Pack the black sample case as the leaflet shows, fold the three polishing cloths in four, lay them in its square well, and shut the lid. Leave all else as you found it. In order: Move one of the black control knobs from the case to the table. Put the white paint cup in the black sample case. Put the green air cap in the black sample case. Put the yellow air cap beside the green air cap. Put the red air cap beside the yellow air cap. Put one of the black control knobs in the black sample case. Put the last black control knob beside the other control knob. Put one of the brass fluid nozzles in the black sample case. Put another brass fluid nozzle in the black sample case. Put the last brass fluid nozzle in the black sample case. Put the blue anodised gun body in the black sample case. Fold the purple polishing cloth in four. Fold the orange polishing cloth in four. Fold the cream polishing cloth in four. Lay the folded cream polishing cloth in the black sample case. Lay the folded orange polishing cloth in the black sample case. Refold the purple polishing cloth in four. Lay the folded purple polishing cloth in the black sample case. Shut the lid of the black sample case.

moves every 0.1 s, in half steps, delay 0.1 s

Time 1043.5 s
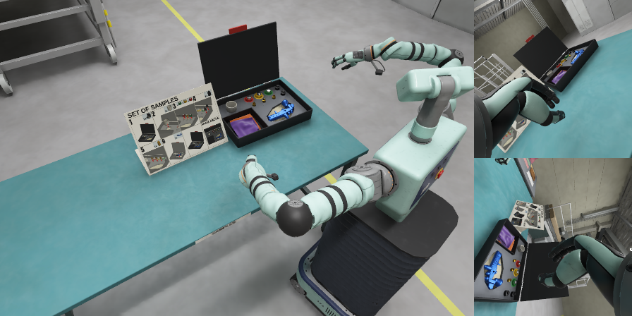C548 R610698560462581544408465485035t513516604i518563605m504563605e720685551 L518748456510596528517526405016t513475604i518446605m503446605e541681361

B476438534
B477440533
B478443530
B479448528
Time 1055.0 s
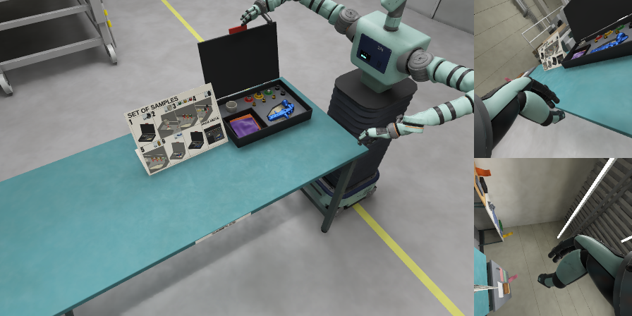C548 R504671607426539445506422438036t513515604i518563605m504563605e579679705 L632748494475596515597526497016t513475604i518446605m503446605e730681496

R458472634464516525500
R478468644477512533500e535522548
R502466634490506535500e538516546
R523468613505498534500e541500541
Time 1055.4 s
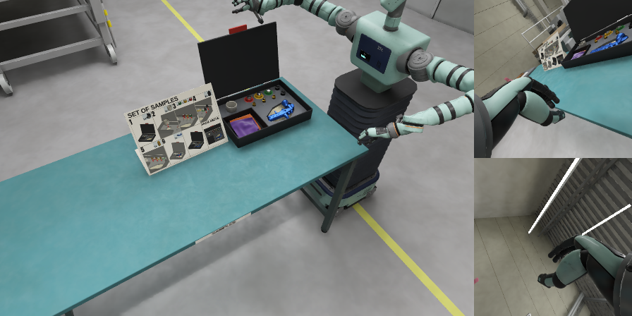C548 R495665633417511446514409460036t513515604i518563605m504563605e584687714 L632748494475596515597526497016t513475604i518446605m503446605e731681496

R537472587517492532500e541490535
R545482561528486529500e536482526
R549496539539482521500e529478518
R547508522544480511500e527474512
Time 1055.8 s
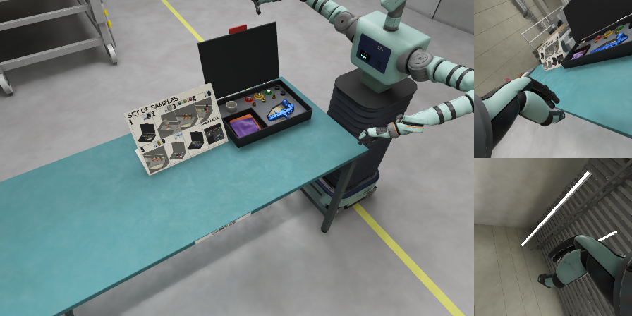C548 R501660652418498443534418454036t513515604i518563605m504563605e593685722 L632748494475596515597526497016t513475604i518446605m503446605e730681496

R544520511547480503500e522466503
R539530504551480496500e516466497
R534536501551484489500e510468492
R530540501548488486500e508468491
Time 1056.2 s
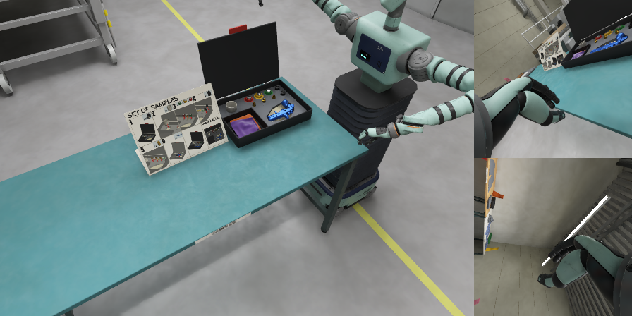C548 R510664656427513433547439436036t513515604i518563605m504563605e598678723 L632748494475596515597526497016t513475604i518446605m503446605e730681496

R525540500544490486500e504470488
R520536504539492485500e499476485
R516534505537494484500e497480486
R512528504531498486500e497482486
